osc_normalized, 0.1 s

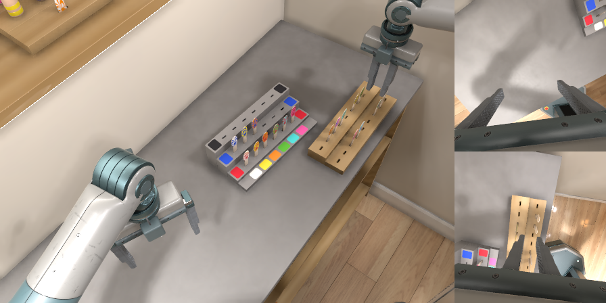R 618 -366 136, 0 0 -100, -93 -38 0, 28. L 471 314 214, 0 0 -100, 0 -100 0, 128. Base. Camera 123 288 952, 53 -21 -82, -47 -88 -8

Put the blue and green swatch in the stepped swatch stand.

[0.001, -0.011, -0.003, 0.000, 0.000, 0.000, 0.57, 0.000, 0.000, 0.000, 0.000, 0.000, 0.000, -1.00, 0.000, 0.000, 0.000]
